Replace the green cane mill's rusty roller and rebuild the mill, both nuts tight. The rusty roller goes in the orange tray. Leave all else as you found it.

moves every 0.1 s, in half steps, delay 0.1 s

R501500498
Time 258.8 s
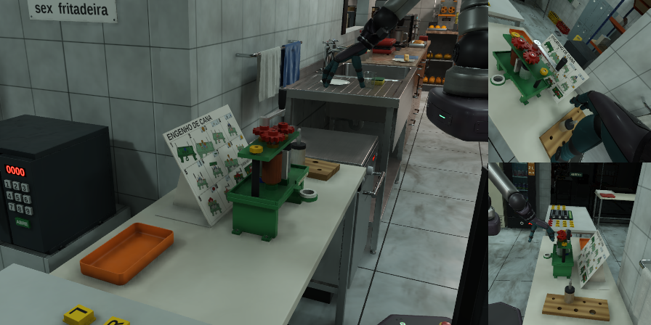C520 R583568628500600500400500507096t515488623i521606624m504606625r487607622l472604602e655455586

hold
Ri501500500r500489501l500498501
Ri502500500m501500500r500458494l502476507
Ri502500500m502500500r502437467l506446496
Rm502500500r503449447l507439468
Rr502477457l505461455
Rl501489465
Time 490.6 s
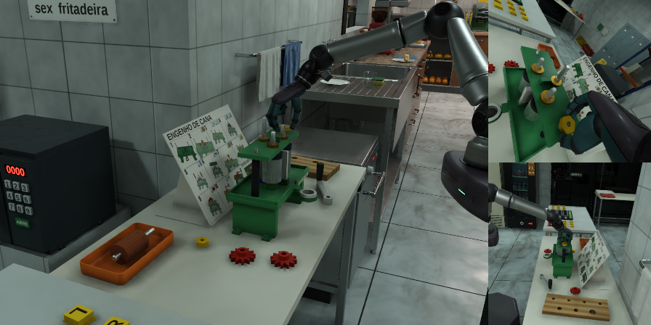C520 R532596597498600500402498482034t515522625i524570626m506572626r490540566l479539559e636510576

Rt500505500i500494500m500498500
R504498500t501502499i500499499m500498499
Rt502512497i499494498m500493497r500500499l500500499
Rt502519495i498490497m499488496r500500497l500500497
R503498499500506500500t503524493i498487497m499486495l501500497
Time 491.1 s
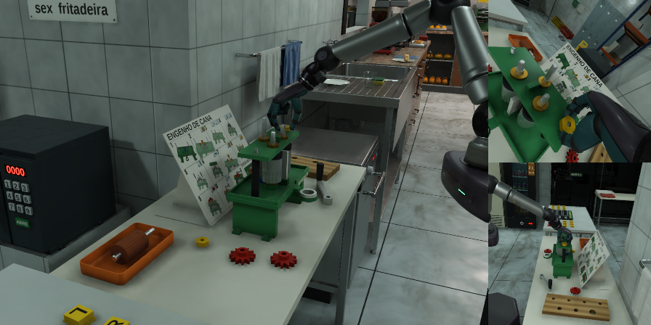C520 R532595596498600500400498503027t515525624i524566625m507570626r490540565l478539559e635506571

R503500499500536500500t503526491i498486495m499485494r500500497
R503500499500570500500t503528490i498485495m500484494r500500497l501501498
R504500500500592500500l500500498e417424363
R504498500500600500500r500500497l500500498e404434350
R506498502499600502500m499483493l500500498e404454353
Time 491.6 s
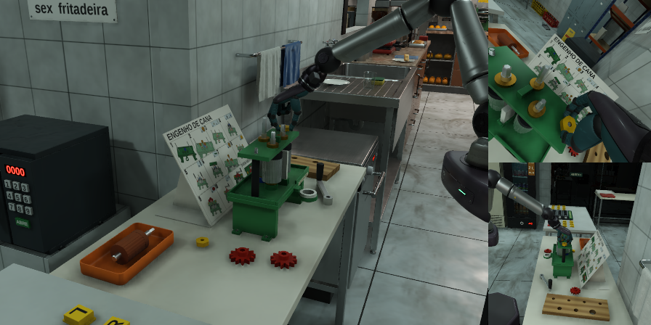C520 R532596596498600500404498529025t513527624i524564625m507569625r490540561l479540555e629498560

R507498504499600502500t507527490m498482493r500501497l500501498e405474360
R507498504497600501500e405490367
R508498505498606499500t510526491l500501498e402506375
R509496504500608500500t511526491r499501498e405520389
R511496505501586498500
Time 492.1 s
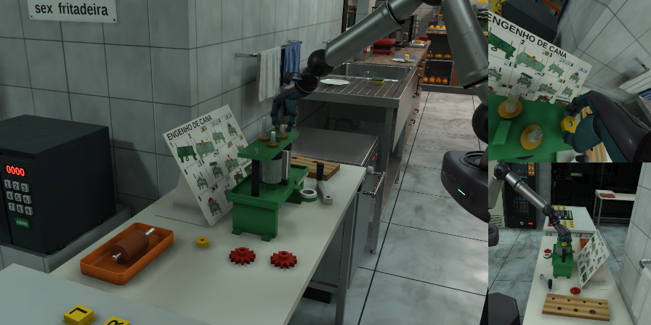C520 R531596596497600499440499580024t509528623i525564625m507571626r490541558l479541552e611493535

Rt513526490m499480492r499501499l500501499
R516498505501528498500
hold
Rt515527490m497478491r500501500
R517498504t503525491m497481494
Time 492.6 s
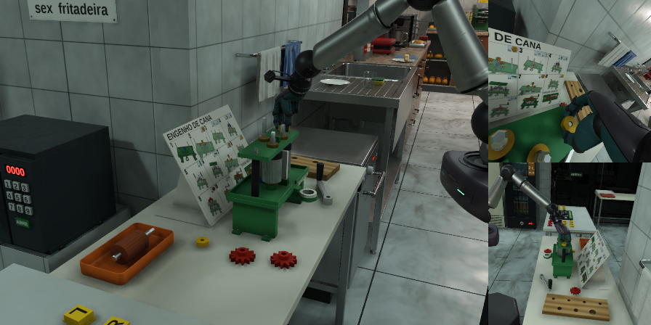C520 R530595596496600500472499596022t516530623i525563625m509572626r490542556l478542551e602495525

Rt500518494i498491497m498486495
Rt499506498i499497499m499495498
R518496505t500498500i500501500m500500499r500499500
R516488505t500496500i500503500m500502500
R514476504t500494500i500504500m500503500
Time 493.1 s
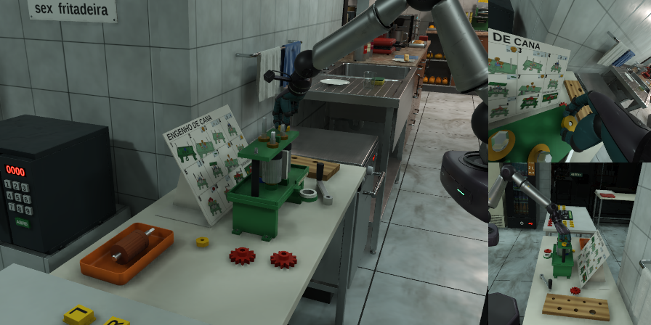C520 R530595596496600500473499596025t516530623i526565625m509574626r490543556l478542551e603495525

R508462503t499486500i500513499m499511499r500498503l500498504
R503450499t499486501i499513499m498507499r500499506l500499503
R488454497501498498500t499491501i498509500m498502499r500499505l501498506
R470464495501494498500i498502500l501500503
R443482489500490500500m499498500r500500502l500500503
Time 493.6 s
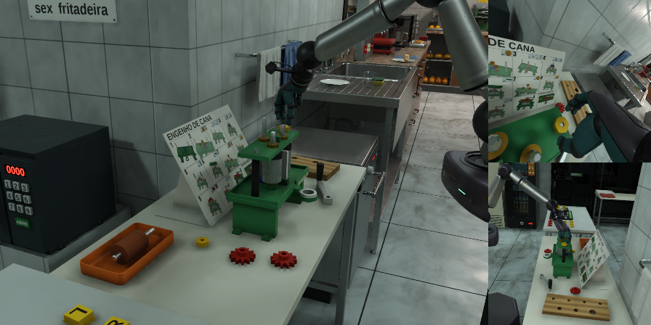C520 R532588596497600501474499597052t515514624i525581625m507581625r490540562l478540556e606493525

R414500483498486499500i499499500r500500502l500500502
R389516473500484500500r500500502
R375528465500484500500m500499500r500500502
R370538454500484500500r500500502l500500501
R371544445500484500500r500500502
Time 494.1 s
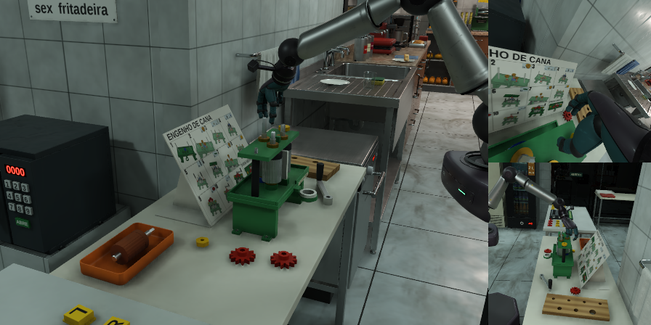C520 R513589592498600500466499594051t515514624i523580625m506580625r490540564l478540558e595501527

R380548432500482500500
R387552417500480500500l501499501
R401556406500480500500
R412560396500480500500
R427564389500480500500e454552468
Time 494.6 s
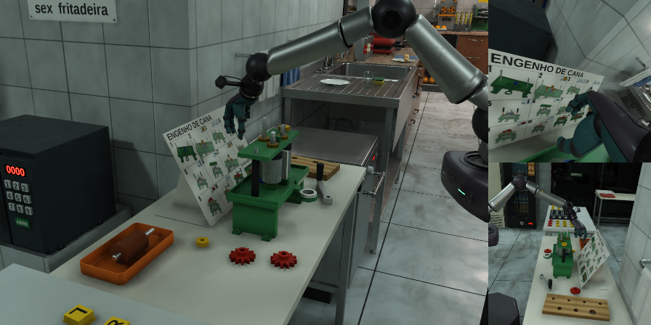C520 R492598580499600500456500590050t515514624i523580625m506579625r490540566l479539560e584512526

R437566383500480500500e459548464
R446572380500480500500
R453578381500480500500
R456584384500480500500
R460590389500480500500
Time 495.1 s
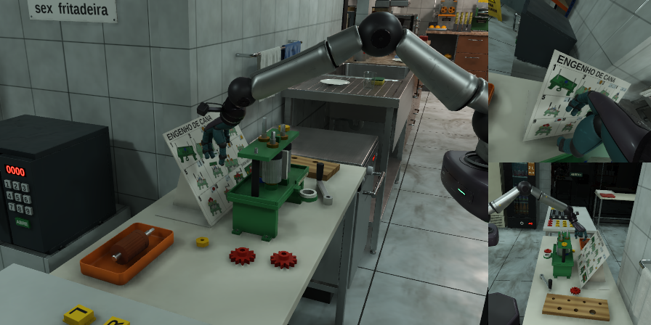C520 R478613556500600500443500582050t515514624i523580625m506579625r490540566l479539560e574523517

R466598395500482500500
R471604398500482500500
R479612403500484500500
R486612408499486502500
R495608416499488502500
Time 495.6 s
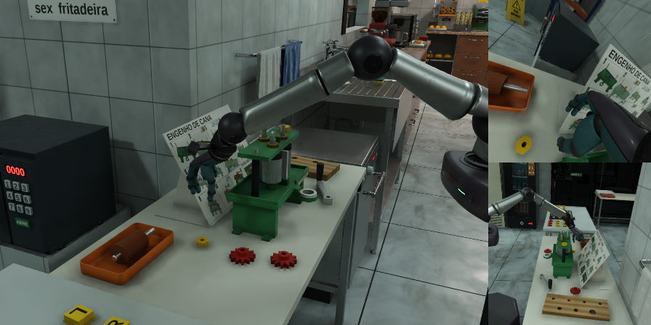C520 R472632536500600500434500575050t515514624i523580625m506579625r490540566l479539560e568536507

R500594426499490502500
R504574446500492500500
R507550464
R506528480
hold
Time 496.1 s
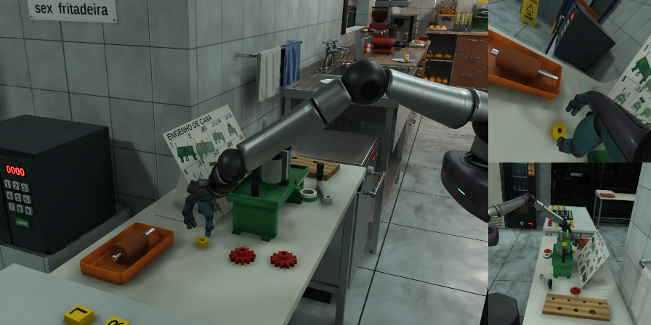C520 R471648524500600500429500571050t515514624i523580625m506579625r490540566l479539560e565545501

hold
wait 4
R502498504
R501498506
hold
R502498504
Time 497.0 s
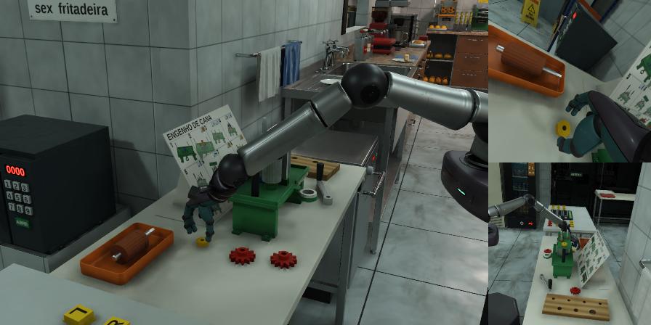C520 R471649524500600500429500571050t515514624i523580625m506579625r490540566l479539560e565546501

hold
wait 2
R503504502t500505500i500495500m500495500
R504512500500502500500
R507522500500504500500t500505500m500495500
R508526498t500504500i500496500m500495500
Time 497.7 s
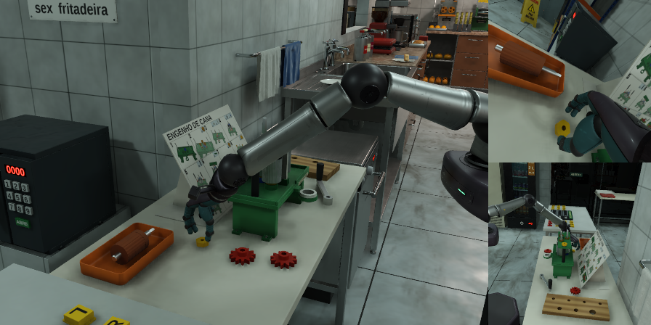C520 R472650524500600500429500571043t515517624i523576625m506576625r490540566l479539560e565546501

R510528499500504500500t500503500i500496500m500495500
R509524501500504500500t500503500i500496500m500495500
Rt500503500i500496500m500495500
Rt500503500i500496500m500495500
Rt500499500i500496500m500501500
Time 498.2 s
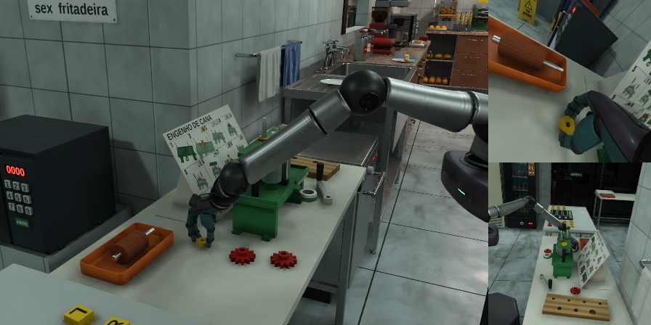C520 R473655524500600500431500573032t515522624i523570625m506568625r490540566l479539560e565549499

Ri500496500m500501500
Ri500496500
Ri500496500
R502496501t500504500i500500499m500498500
R502492501t500510499i500499500m500496499r500500498l500501498
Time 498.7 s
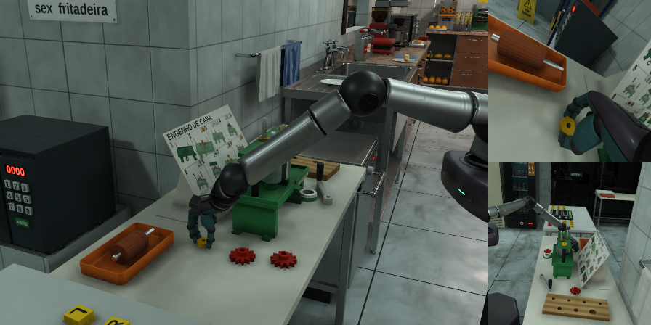C520 R473655524500600500432500573032t515520624i524565625m506569625r490540566l479539560e565550499

R502474501t501511498i500498499r500500497l501500497
R503454502499498502500i499496499m500496498l501500497e505466510
R508428503499488502500t501510498i499494498m500495498r500500497l501500497e515436517
R514408504500476500500t501512498i499493499m500493498r500500497e524412530
R525396509500464500500i499493498l500500498
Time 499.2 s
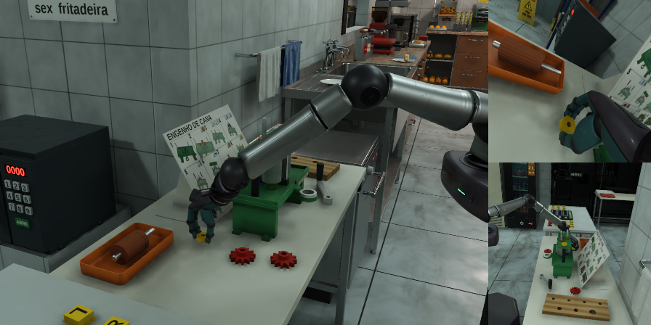C520 R473648524500600500430500571028t515523624i524566625m506567625r490540562l479539556e567541501

R536390511500456500500t501514497i499492498m499492498r500500497l500500498
R543392514500452500500t501515497i499492498l500500498
R548396514500450500500t501516496r500501497l500501498
R548400514500448500500l500501498
R546404513500448500500t501517496i499492498r500501498
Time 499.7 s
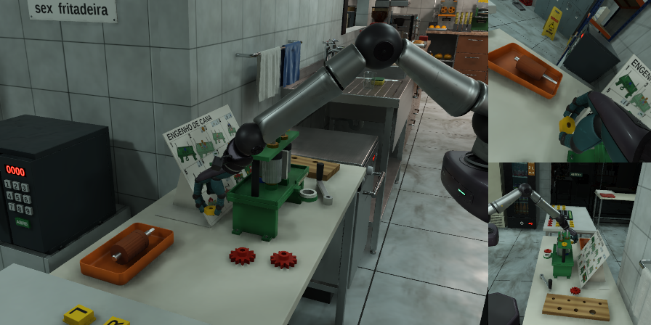C520 R480629526500600500412500548027t515523624i524565625m506566625r490540558l479540553e576520512

R544404509498448499500t502518496i499491498m500492497r500501499l500501499
R542406508498448499500t502519495i498490497m500490496l500501499
R540406509500448500500t502520495r499501499
R538408510500448500500r499501499
R539412513500448500500
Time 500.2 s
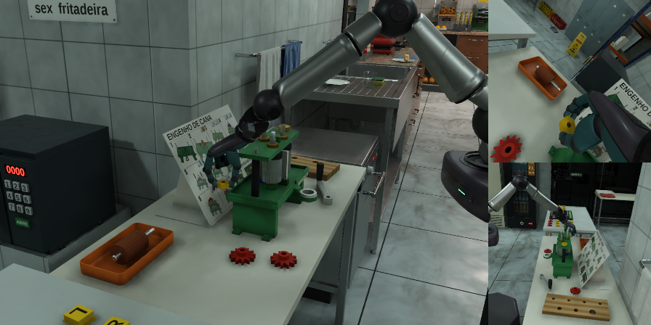C520 R488611527500600500401500515027t515524624i523565625m506566625r490542557l478541551e590507532

R541416517500448500500
R547420523498446499500
R549424531497446501500
R554432542497446501500e571526619
R557444551497448501500e568536613
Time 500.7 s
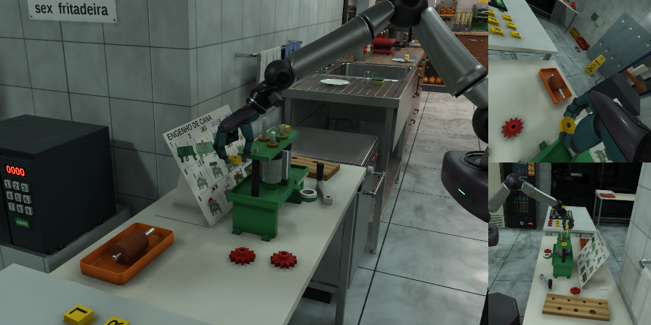C520 R495597530500600501401500484027t515524624i523565625m506566625r490542556l478542551e601506550

R560462562500452500500e563544605
R557480567500456500500e556548593
R546496561500466500500
R535504546498476499500
R520506527498486499500
